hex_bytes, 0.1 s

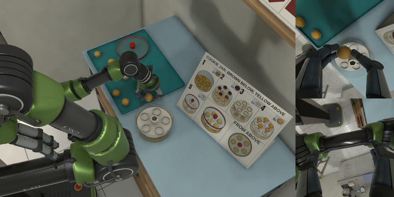R -266 541 222, 0 100 0, 99 0 17, 126, tips 0 -75 146, 12 74 147, -12 74 147. L -13 1097 716, 0 100 5, 98 1 -20, 27, tips 0 23 145, 12 -22 146, -12 -22 146. Base. Camera 2037, -1 84 54, 100 2 0

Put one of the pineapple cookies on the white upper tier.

7FC8038018008008000008008008008008008008008008007C186782F8027FF7E7E63800800800800800800800800800800800800
